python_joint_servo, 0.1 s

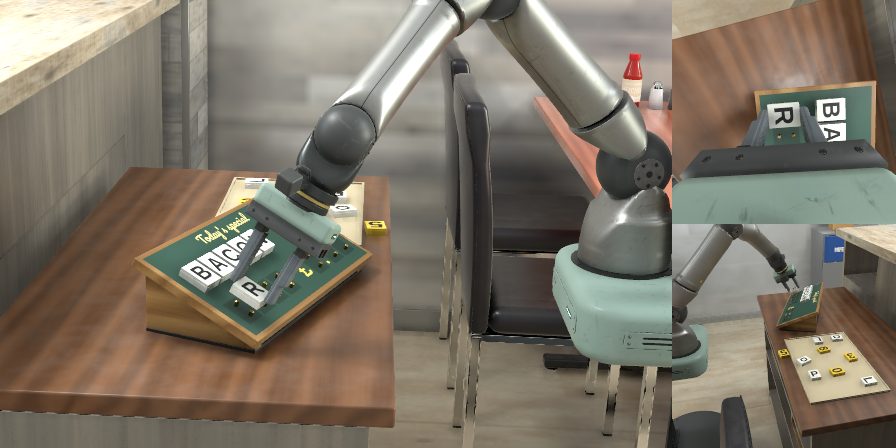R joints -13 39 34 93 -56 34 5, 595 366 85, 48 17 -86, 85 -34 41, 43. Torso joints 371. Camera 459 1718 590, 2 -95 -30, -100 -4 3
arm.servo_j([-0.222, 0.674, 0.589, 1.621, -0.981, 0.600, 0.089])
arm.gripper.move(0.043)
torso.move(0.371)

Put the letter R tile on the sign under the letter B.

arm.servo_j([-0.223, 0.681, 0.583, 1.620, -0.986, 0.593, 0.092])
arm.gripper.move(0.034)
